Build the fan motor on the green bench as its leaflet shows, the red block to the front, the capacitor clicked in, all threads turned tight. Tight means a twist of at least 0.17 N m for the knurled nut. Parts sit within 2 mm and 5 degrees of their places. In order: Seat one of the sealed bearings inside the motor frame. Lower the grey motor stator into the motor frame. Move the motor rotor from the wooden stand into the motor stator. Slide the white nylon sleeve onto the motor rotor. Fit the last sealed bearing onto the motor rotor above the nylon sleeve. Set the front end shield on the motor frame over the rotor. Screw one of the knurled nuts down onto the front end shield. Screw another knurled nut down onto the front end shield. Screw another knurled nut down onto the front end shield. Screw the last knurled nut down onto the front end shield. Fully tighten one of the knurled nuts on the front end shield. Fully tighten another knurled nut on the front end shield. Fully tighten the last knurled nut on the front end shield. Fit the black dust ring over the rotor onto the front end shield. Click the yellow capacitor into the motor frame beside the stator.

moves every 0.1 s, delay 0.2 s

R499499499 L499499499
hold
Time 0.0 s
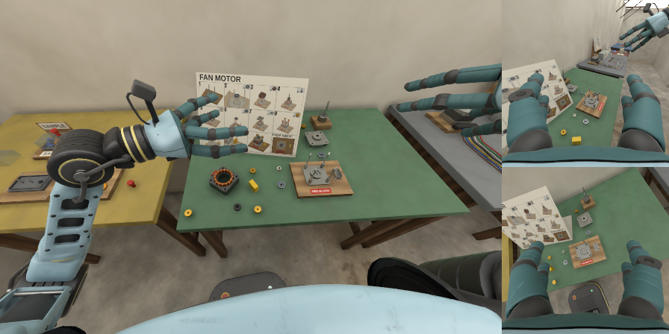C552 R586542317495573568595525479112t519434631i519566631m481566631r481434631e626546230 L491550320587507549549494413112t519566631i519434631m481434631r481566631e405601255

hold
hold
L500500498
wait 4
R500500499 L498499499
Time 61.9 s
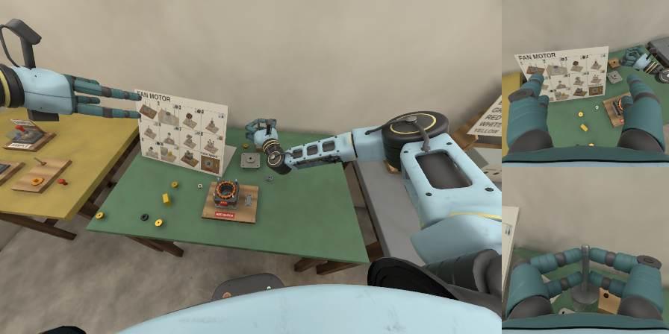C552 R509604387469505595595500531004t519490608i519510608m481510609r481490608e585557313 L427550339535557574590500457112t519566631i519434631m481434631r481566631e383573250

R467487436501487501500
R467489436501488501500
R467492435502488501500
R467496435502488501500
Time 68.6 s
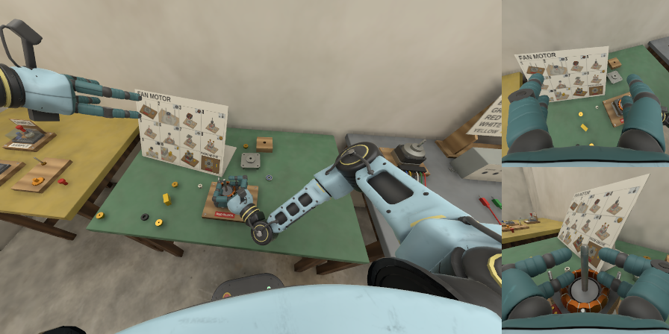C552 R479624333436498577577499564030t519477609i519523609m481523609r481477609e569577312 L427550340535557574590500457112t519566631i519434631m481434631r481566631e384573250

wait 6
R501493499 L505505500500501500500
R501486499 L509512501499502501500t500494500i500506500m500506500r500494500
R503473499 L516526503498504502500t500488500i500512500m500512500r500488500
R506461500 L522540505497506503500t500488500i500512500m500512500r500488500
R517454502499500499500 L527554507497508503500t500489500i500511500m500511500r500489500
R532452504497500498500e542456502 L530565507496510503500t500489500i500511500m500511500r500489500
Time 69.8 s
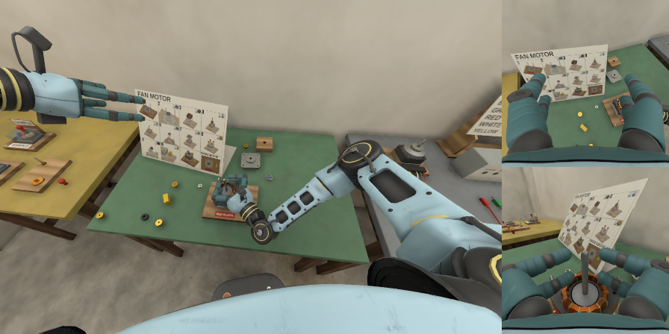C552 R479621333436499577577499564030t519477609i519523609m481523609r481477609e571575313 L429554340536558573590500456106t519560631i519439631m481439631r481561631e384574250

R550456508495499496500 L529571506496511503500t500489496i500511498m500511498r500489498
R564462512494499495500e578451476 L528575506496512503500t500489490i500511493m500511493r500489493e513527494
R573468519493499494500e595464452 L526577505496512503500t500485484i500512487m500512487r500488487e514528494
R577472525493499494500e600478429 L523578504497512503500t500485484i500516483m500516483r500484483
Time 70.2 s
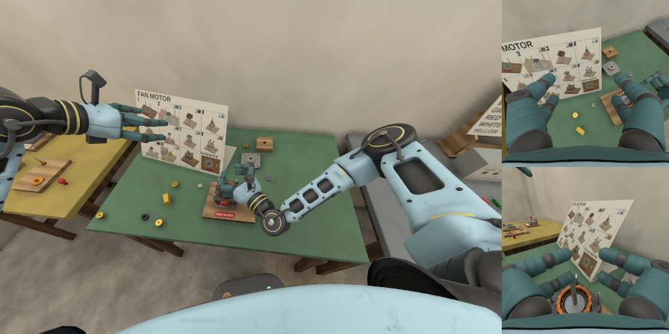C552 R487607334436503577577499564030t519477609i519523609m481523609r481477609e582563313 L437572343541562567585501447078t519546631i519452631m481452631r481548631e386580249

R579475528492499494500e593490411 L521579504497511503500t500488488i500514485m500514485r500486485
R579477529493499493500e576495405 L519579503497511503500t500491492i500511489m500511489r500489489
R581479525492499493500e559500401 L516580503497512502500t500493496i500509493m500509493r500491493
R581481518493499493500e543503405 L514578503497512502500t500498498i500507496m500507496r500493496
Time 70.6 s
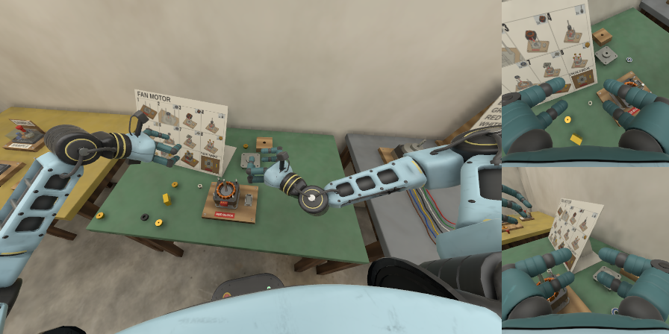C552 R509599342436513576576499565030t519477609i519523609m481523609r481477609e611554296 L444597345547565559577501437043t519528613i519469616m481469616r481531616e390589246

R571484511493499495500e526499421 L510566502498510502500t500497499i500502498m500502498r500498498e513514503
R559486506495499496500e515491443 L508551500498507501500i500503499m500503499r500497499e513512503
R549488503496499496500e507482461 L505539500499505501500t500497499i500503498m500503498r500497498e511510502
R545489504496499496500 L504533500499504501500t500499500i500501500m500501500r500499500
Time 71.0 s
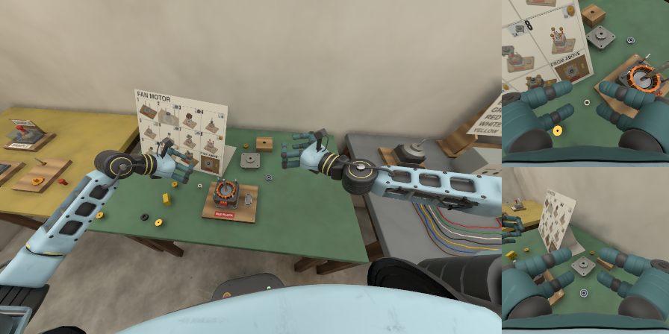C552 R534593349437525573575499566030t519477609i519523609m481523609r481477609e627554267 L449621346553568551569501427030t519523609i519477609m481477609r481523609e395595247

R553488509495499495500 L503528500499504501500i500501500m500501500r500499500
R564486516494498494500e501478477 L502524500499504501500
R574486522493498493500 L501517500
R580487526492498492500
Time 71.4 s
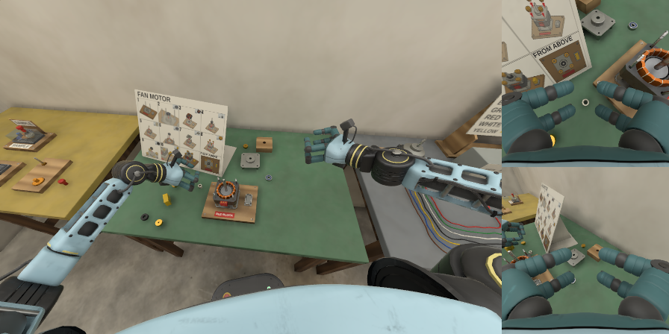C552 R549590351437531571575499567030t519477609i519523609m481523609r481477609e629548255 L451633346555569547564500423026t519521609i519479609m481479609r481521609e398598247

R583489529491499492500
R582488532491499492500
R579489536491499493500 L500500499
R576490539491499493500
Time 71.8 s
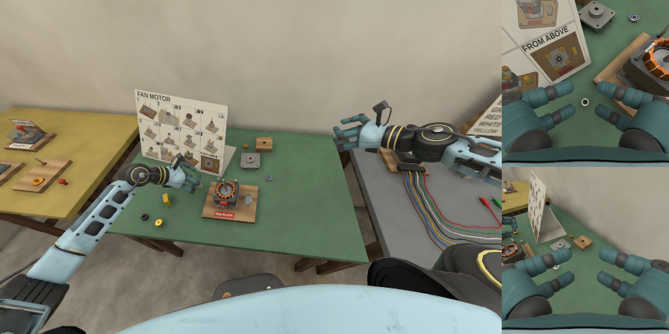C552 R573586359438541567573499569030t519477609i519523609m481523609r481477609e629544251 L451637347556570545563500422026t519521609i519479609m481479609r481521609e399599248

R569494537492499493500
R562499532493500494500
R552507519495500495500
R543512506
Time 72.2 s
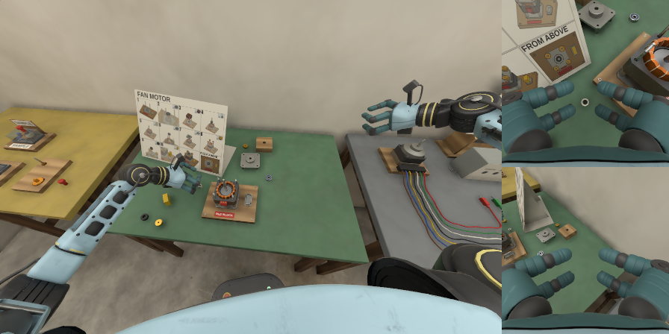C552 R600583372440553560571500571030t519477609i519523609m481523609r481477609e628549264 L451637346556570545563500422026t519521609i519479609m481479609r481521609e399599248

R531513497
R521511493
R511508494
hold
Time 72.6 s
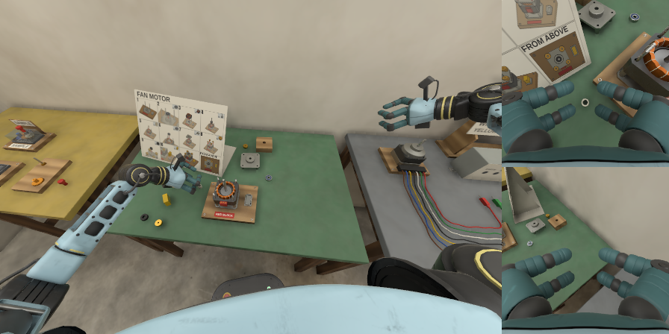C552 R613587374442557558571500571030t519477609i519523609m481523609r481477609e627551268 L451637346556570545563500422026t519521609i519479609m481479609r481521609e399599248

hold
hold
hold
hold
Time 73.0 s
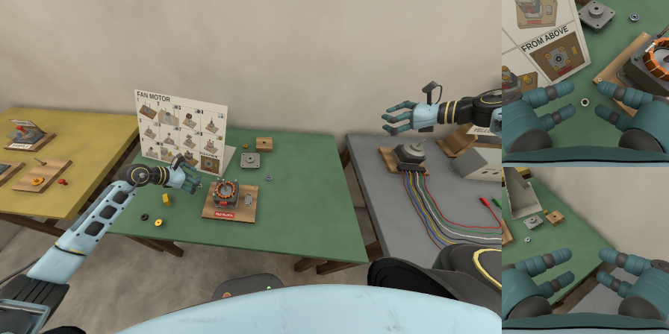C552 R616589373442557558571500570030t519477609i519523609m481523609r481477609e627551268 L451637346556570545563500422026t519521609i519479609m481479609r481521609e399599248

hold
hold
hold
R498499499 L498499499
R497499499
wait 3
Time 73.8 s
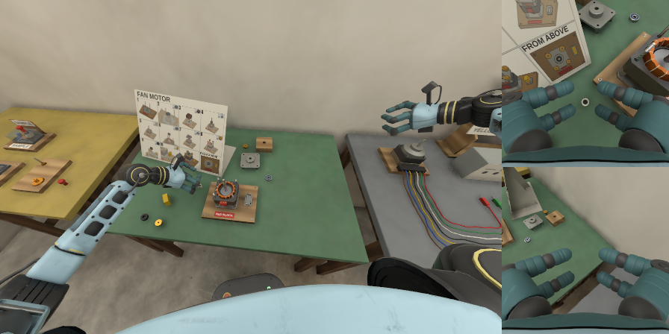C552 R615589374442557558571500570030t519477609i519523609m481523609r481477609e627551268 L451637346556570545563500422026t519521609i519479609m481479609r481521609e399599248

hold
L501504500
L502510501
L505520503501500499500
L507528505
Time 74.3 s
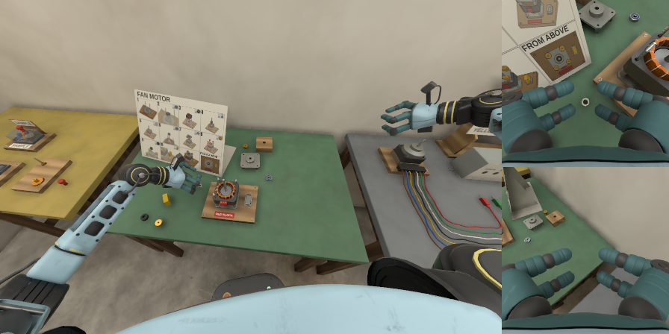C552 R615589374442557558571500570030t519477609i519523609m481523609r481477609e627551268 L451637347556570545563500422026t519521609i519479609m481479609r481521609e399599248

L507533505
L507532504
L504526503
L502518501
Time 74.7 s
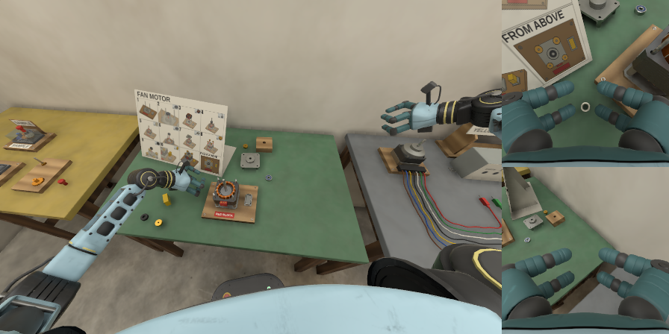C552 R615589374442557558571500570030t519477609i519523609m481523609r481477609e627551267 L453646348556569545562500422026t519521609i519479609m481479609r481521609e402601249

L500510500
hold
hold
hold
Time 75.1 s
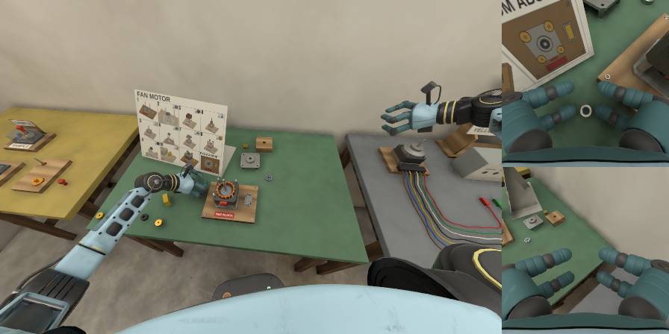C552 R615589374442557558571500570030t519477609i519523609m481523609r481477609e627551267 L454652349556569545562500422026t519521609i519479609m481479609r481521609e405603250

hold
L500500499
L500501499
L499503498
L499504498
L499505498
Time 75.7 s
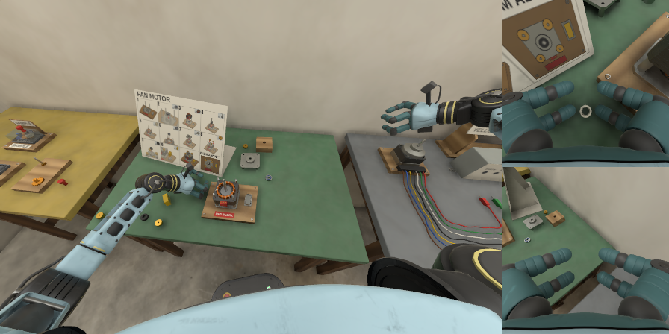C552 R615589374442557558571500570030t519477609i519523609m481523609r481477609e627551267 L454652349556569545563500422026t519521609i519479609m481479609r481521609e405603250

L499499499
hold
Lr500501501
hold
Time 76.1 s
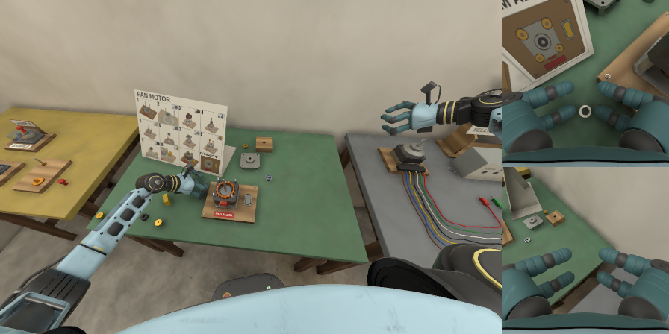C552 R615589374442557558571500570030t519477609i519523609m481523609r481477609e626551268 L454652349556569545563500422026t519521609i519479609m481479609r481520608e405603250

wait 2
Lt500495500i500505500m500505500r500495500
hold
Lt500495500i500505500m500505500r500495500
hold
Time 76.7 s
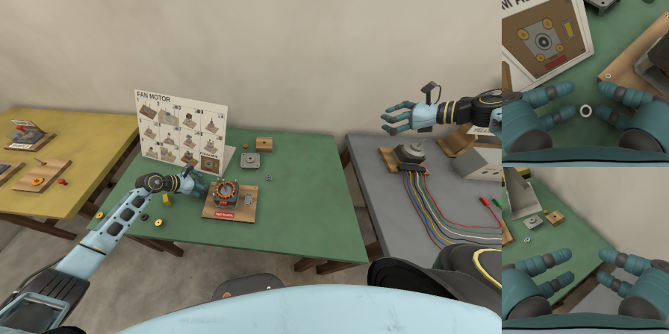C552 R615589374442557558571500570030t519477609i519523609m481523609r481477609e627551267 L454652349556569545563500422022t519519609i519481609m481481609r481519609e405603250

Lt500495497i500507496m500507496r500492496
Lt500499499i500501499m500501499r500498499
Lt500495497i500508495m500508495r500492495
Lt500493495i500511492m500513491r500487490
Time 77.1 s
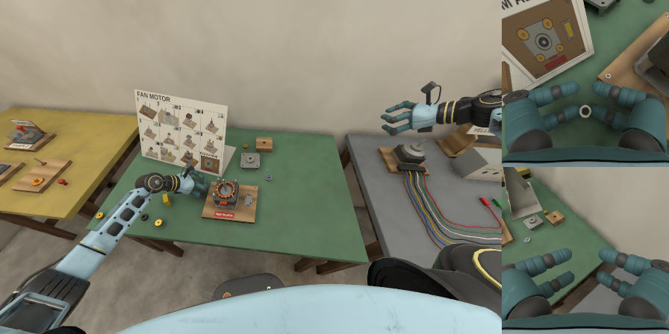C552 R615589374442557558571500570030t519477609i519523609m481523609r481477609e627551267 L454652349556569545563500422010t519513607i519487607m481486608r481514608e405603250

Li500511492
Lt500503504i500495505m500500502r500500502
Lt500505504r500501502
Lt500505504r500501502
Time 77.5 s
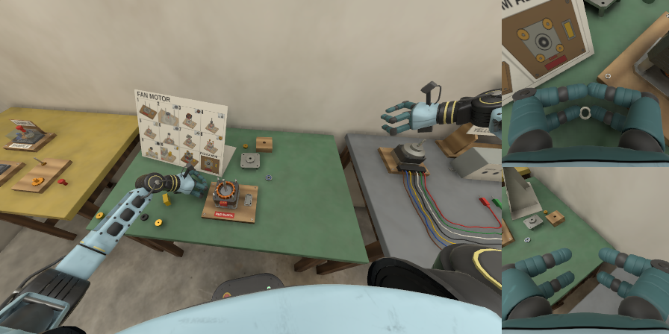C552 R615589374442557558571500570030t519477609i519523609m481523609r481477609e627551267 L454652349556569545563500422000t519509605i519495602m481487608r481513608e405603250

Li500496503
Lm500501500r500499500
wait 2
R496497501 L499497499r500498499
R492493503 L500492498m500502499
R485487506 L502481498
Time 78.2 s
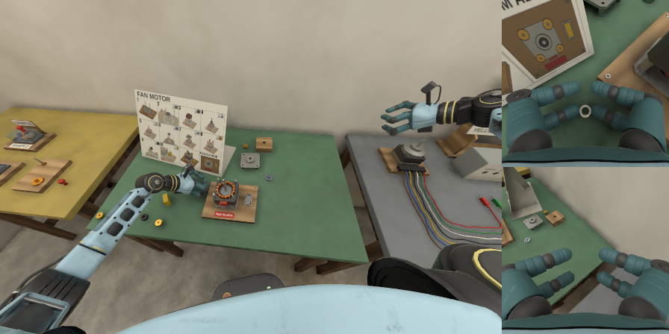C552 R615589374442557558571500570030t519477609i519523609m481523609r481477609e627551268 L454652349556569545563500422010t519513609i519487609m481485610r481515610e405603250

R481479509 L504468497r500498499
R482467508 L509453495
R487455505 L514441492500501500500m500503498r500497499
R497442499 L522434488
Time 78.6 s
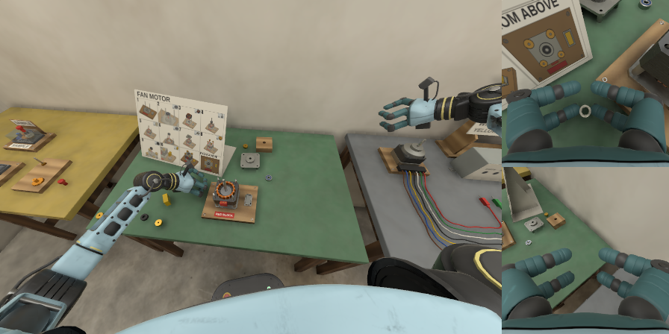C552 R611585376442557558571500570030t519477609i519523609m481523609r481477609e626551269 L455646349556569545563500422010t519513609i519487609m481485610r481515610e403601250

R506434494 L528433485499501500500r500497498e494491509
R512432490 L536435481
R515437489 L542441478m500503498
R514450490 L548452475
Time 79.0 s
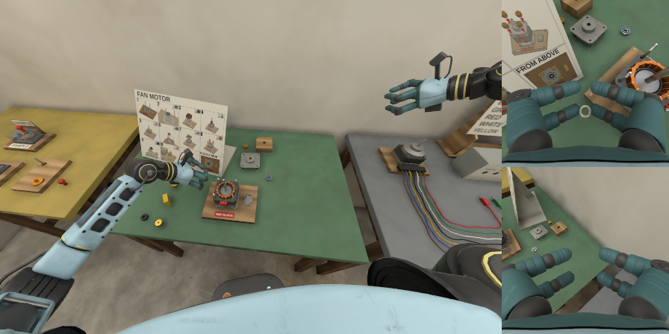C552 R610570376442557558571500571030t519477609i519523609m481523609r481477609e626550270 L461629346556569545562500422010t519513609i519487609m481486610r481514610e400598251

R510464492 L551466474500501500500r500497498
R505478494 L547481476
L540494479500502499500
L527502485m500504498
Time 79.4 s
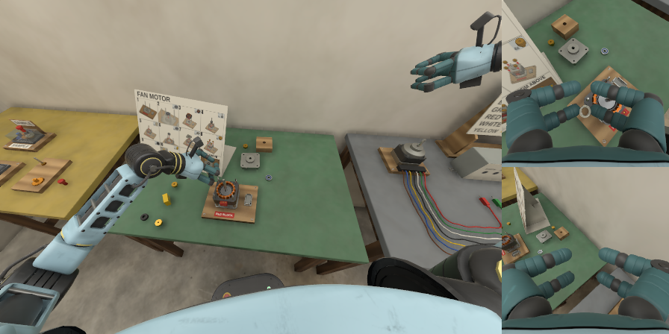C552 R615552374442557558571500570030t519477609i519523609m481523609r481477609e625549274 L477612338556570544562500422010t519513609i519487609m481486609r481514609e403598256

L515505490500501499500
hold
L502502498
hold
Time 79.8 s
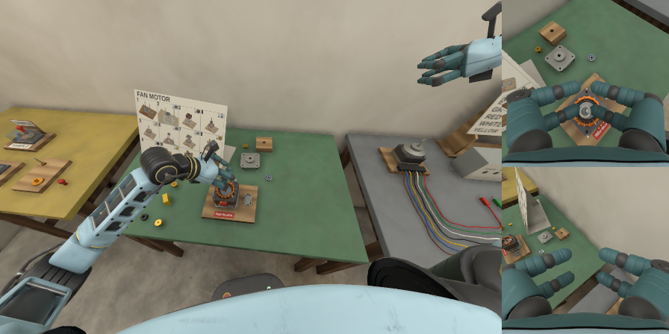C552 R615550373442557558571500570030t519477609i519523609m481523609r481477609e624549274 L485612334557570544561500421010t519513609i519487609m481486609r481514609e405600257

L500500499
hold
Lm500504497
Lr500496497
hold
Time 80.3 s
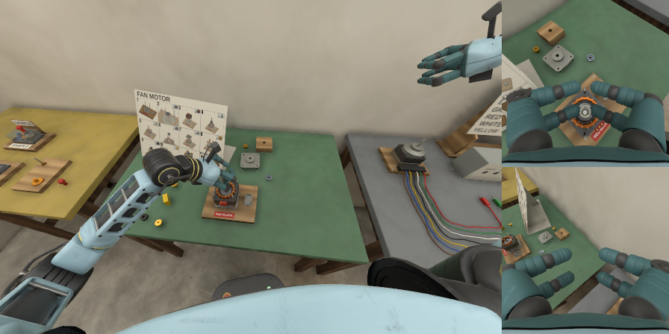C552 R615550373442557558571500570030t519477609i519523609m481523609r481477609e624549274 L486612334557570544561500421010t519513609i519487609m481486609r481514609e405600257

hold
L499500499
L498501498502500499500
L498502498503500498500
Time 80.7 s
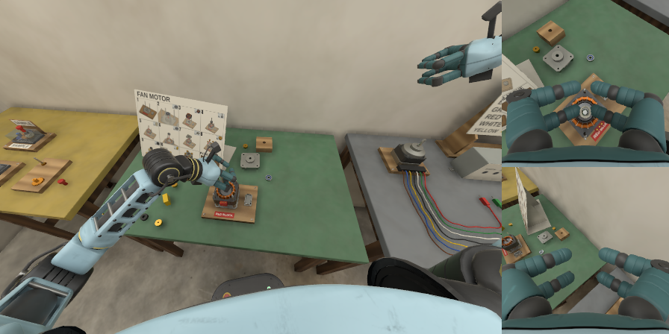C552 R615550373442557558571500570030t519477609i519523609m481523609r481477609e625549274 L486612334557570544561500421010t519513609i519487609m481486609r481514609e406600257

L497503498503500497500
L498505498m500504498
L499505499
L499506499r500496498
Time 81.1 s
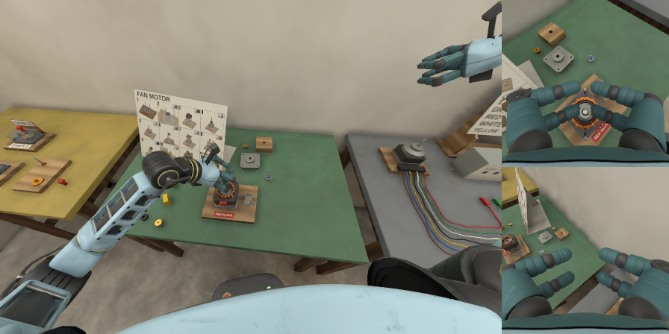C552 R615550373442557558571500570030t519477609i519523609m481523609r481477609e624549274 L485613334558568545561500421010t519513609i519487609m481486609r481514609e405600255

L499505499
hold
hold
hold
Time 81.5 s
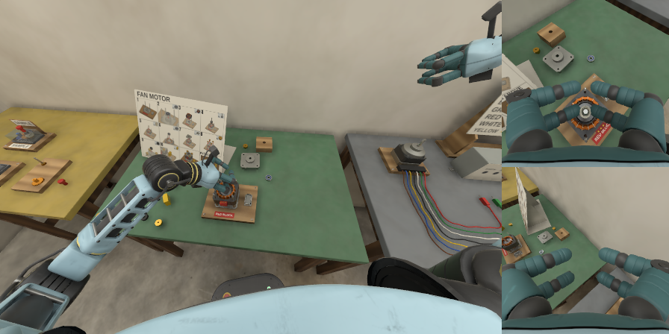C552 R615550373442557558571500570030t519477609i519523609m481523609r481477609e624549274 L485615334559567546561500421010t519513609i519487609m481486609r481514609e405601254

L499500499
hold
hold
L500502499
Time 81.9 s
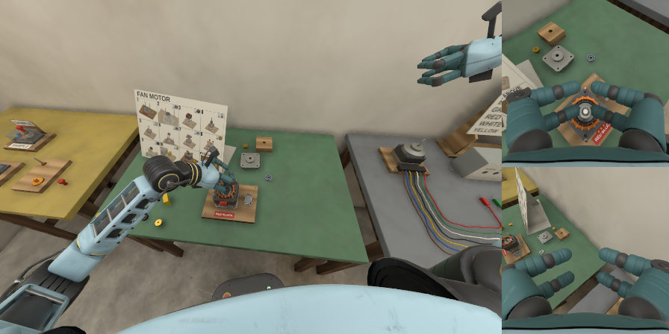C552 R615550373442557558571500570030t519477609i519523609m481523609r481477609e625549274 L485615334559567546561500421010t519513609i519487609m481486609r481514609e405601254

L499506499e504504497
L499512499r500495498
L499518499
L499523498
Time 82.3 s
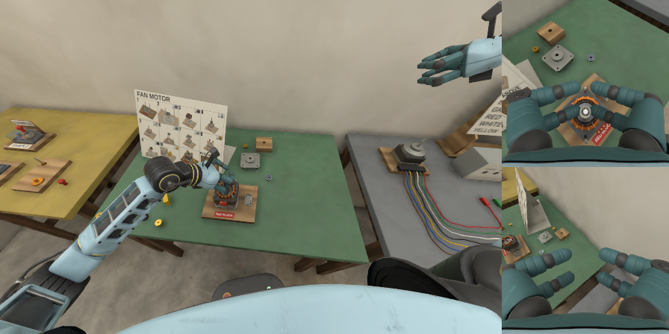C552 R615550373442557558571500570030t519477609i519523609m481523609r481477609e625549274 L485616334559567546561500421010t519513609i519487609m481486609r481514609e405601253

L499525499
R499499499 L499526499m500504498
L499524499
L499521499
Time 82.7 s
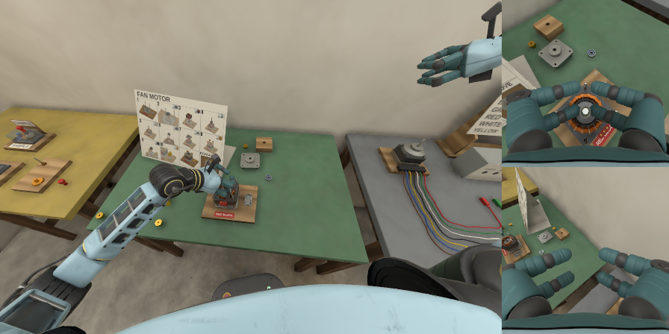C552 R615551373442557558571500570030t519477609i519523609m481523609r481477609e625549274 L485623334559567546561500421010t519513609i519487609m481486609r481514609e406603251

L499516498
L499511498
L499507499r500496497
hold
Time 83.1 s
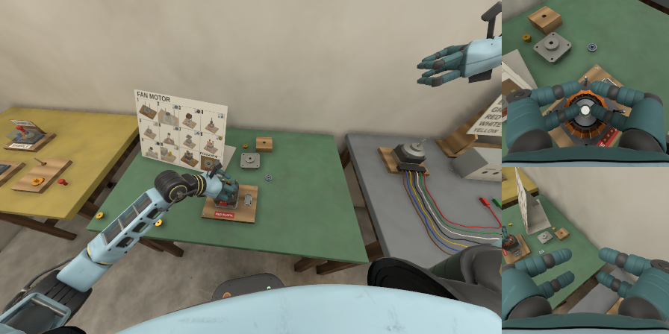C552 R615551373442557558571500570030t519477609i519523609m481523609r481477609e624549274 L485630334559567546561500421010t519513609i519487609m481486609r481514609e406604249

hold
Lm500505498
hold
hold
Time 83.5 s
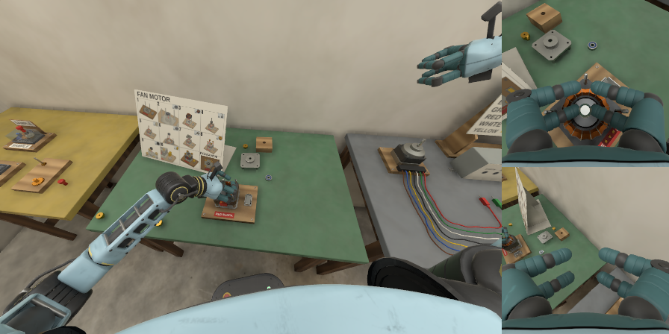C552 R615551373442557558571500570030t519477609i519523609m481523609r481477609e624549274 L485631334559567546561500421010t519513609i519487609m481486609r481514609e406604249

Lr500495497
Lt500507500i500493500m500497498r500502497
Lm500496498r500504497
Lm500495498r500504497
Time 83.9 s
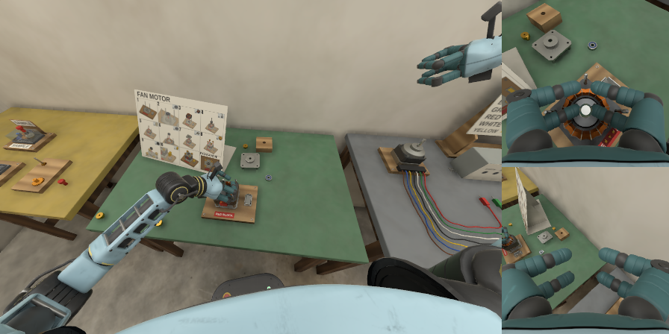C552 R615551373442557558571500570030t519477609i519523609m481523609r481477609e624549274 L485631334559567546561500421011t519514609i519487609m481487610r481514609e406604249

Lt500502500m500495499r500504499
Lm500497501r500503502
Lm500498501
Lm500498502
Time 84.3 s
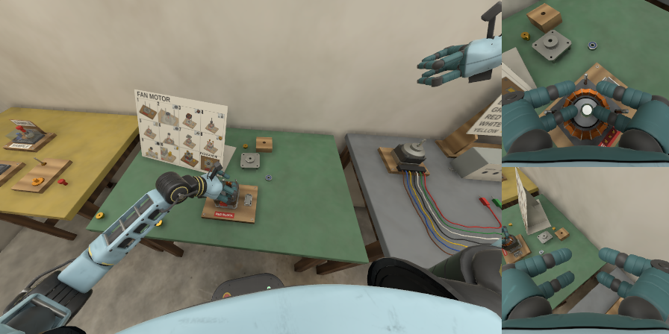C552 R615551373442557558571500570030t519477609i519523609m481523609r481477609e624549274 L485631334559567546561500421024t519520609i519480609m481481608r481519607e406604249

hold
Lm500498502
Lr500501501
Lm500498502
hold
Lm500497502
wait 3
Lr500501501
Re498506505 Le501500501
Re498509507 Lm500496502
Re496513509 Le500502501
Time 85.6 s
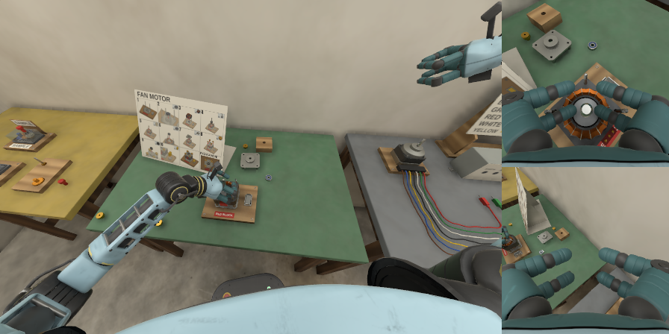C552 R615551374442557558571500570030t519477609i519523609m481523609r481477609e624549274 L485631334559567546561500421024t519520609i519480609m481481609r481520609e406604249

Re495515511
Re494517512
Re492520515
Re490521518
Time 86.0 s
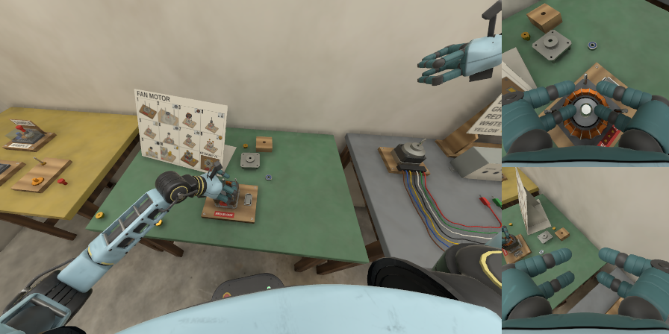C552 R615550374442557558571500571030t519477609i519523609m481523609r481477609e623553277 L485630334559567546561500421024t519520609i519480609m481480609r481520609e406604249

Re490519515
hold
hold
hold
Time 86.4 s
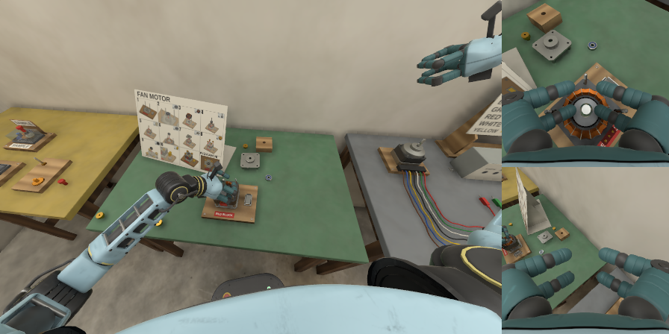C552 R615550374442557558571500571030t519477609i519523609m481523609r481477609e620559282 L485631334559567546561500421024t519520609i519480609m481480609r481520609e406604249

hold
hold
R492500497500500499500 L499494499m500496502
R484503494t500501500i500499500m500499500r500501500 L499485499
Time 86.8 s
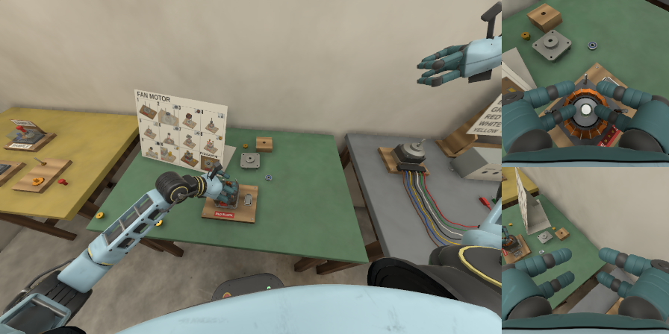C552 R615550374442557558571500570030t519477609i519523609m481523609r481477609e620560282 L485631334559567546561500421024t519520609i519480609m481480609r481520609e406604249

R469507490499499499500t500504498i500493497m500494497r500506497e505512486 L499468499
R455513486499498499500t500503500i500497500m500497500r500503500e505518482 L499452499501500500500m500498501
R441520482498497498500t500506497i500491495m500491495r500509495e502526483 L497437499501498500500m500501500r500500499
R433526479498497498500t500499501i500500501m500501501r500499501e498533484 L492427500501496500500m500502499
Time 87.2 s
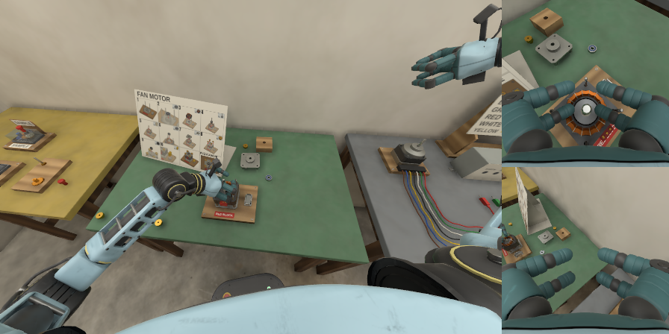C552 R610552372443558558571500571026t519479608i519520608m481521608r481480608e621561279 L485625334559567546561500421024t519520609i519480609m481477611r481521610e406604250

R429532478498497498500t500500501i500501501m500501501 L485422500501493500500m500503498
R429537477498497498500m500503503 L477420501501490499500e494481523
R431542478498497498500t500500501r500498502 L470421501502488499500e491479521
R433546478498497498500 L463424502502487499500e489477519
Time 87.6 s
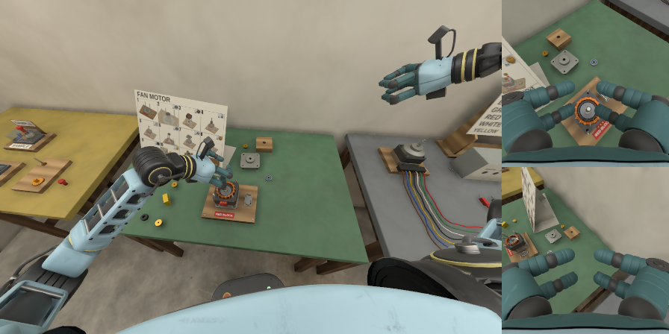C552 R589560367443561555569499572022t519480608i519518608m481519608r481481608e621570274 L482603334556566549565501424024t519520609i519480609m481479610r481520609e404599256

R436550479498496499500 L456428503502487498500e486474515
R438553480498496499500 L449431504502487498500e483473511
R441556481498496499500 L443436505503487498500e481473505
R444559482498497498500 L438441505503487498500e480475500
